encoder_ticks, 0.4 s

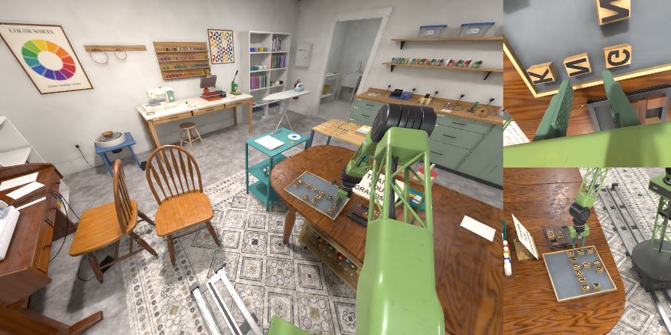R joints 1 55 97 -1 28 -68, 913 -13 50, 1 0 -100, 93 -38 1, 43. Torso joints 702. Base. Camera 21 228 878, 75 31 -59, 38 -93 0
2057,2678,3147,2041,2362,1273,43,702,0,0,2048

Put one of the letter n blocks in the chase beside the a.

2044,2684,3151,2045,2352,1282,43,702,0,0,2048
